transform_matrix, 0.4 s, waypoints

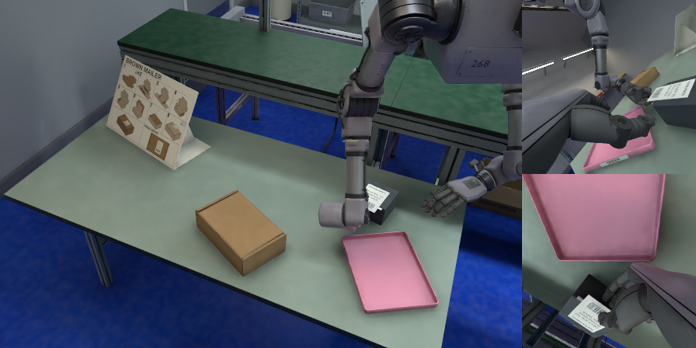R -121 -166 77, -79 62 -5, 4 -3 -100, 17, tips 15 32 125, 22 65 125, 5 62 126, -11 40 66, -27 38 60. L -51 39 137, 17 -47 -87, -29 82 -50, 69, tips 80 -22 106, 26 -106 124, 5 -106 125, -15 -99 122, -39 -101 104. Base. Camera 917 -537 1112, -76 4 -65, 3 100 1
right matrix: 0.618 0.043 -0.785 -0.121 0.787 -0.033 0.617 -0.166 0.001 -0.999 -0.054 0.077; gripper: 0.017; thumb: 0.015 0.032 0.125; index: 0.022 0.065 0.125; middle: 0.005 0.062 0.126; ring: -0.011 0.040 0.066; little: -0.027 0.038 0.060
left matrix: -0.943 -0.289 0.166 -0.051 -0.333 0.817 -0.470 0.039 0.001 -0.499 -0.867 0.137; gripper: 0.069; thumb: 0.080 -0.022 0.106; index: 0.026 -0.106 0.124; middle: 0.005 -0.106 0.125; ring: -0.015 -0.099 0.122; little: -0.039 -0.101 0.104
base: 0.000 0.000 0.000

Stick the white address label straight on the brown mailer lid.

right matrix: 0.618 0.044 -0.785 -0.128 0.787 -0.034 0.617 -0.160 0.000 -0.998 -0.055 0.075; gripper: 0.002; thumb: 0.015 0.040 0.125; index: 0.022 0.057 0.125; middle: 0.005 0.052 0.126; ring: -0.012 0.040 0.066; little: -0.027 0.038 0.059
left matrix: -0.943 -0.289 0.166 -0.051 -0.333 0.817 -0.471 0.039 0.001 -0.499 -0.867 0.137; gripper: 0.065; thumb: 0.094 -0.027 0.094; index: 0.026 -0.105 0.124; little: -0.040 -0.101 0.104
